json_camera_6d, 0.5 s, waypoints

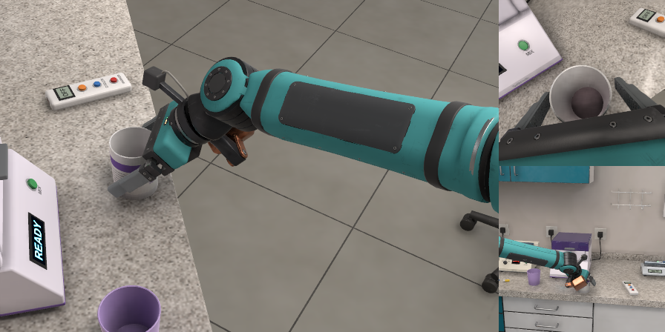R -185 -7 967, -77 40 50, 13 -67 73, 110. Camera 719, 7 -73 -68
{"arm": {"position": [-0.185, -0.007, 0.967], "rotation": [-0.631, -0.623, -0.462, 0.126, -0.670, 0.732], "gripper": 0.110}}

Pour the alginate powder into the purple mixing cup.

{"arm": {"position": [-0.185, -0.006, 0.967], "rotation": [-0.629, -0.622, -0.467, 0.127, -0.674, 0.727], "gripper": 0.031}}
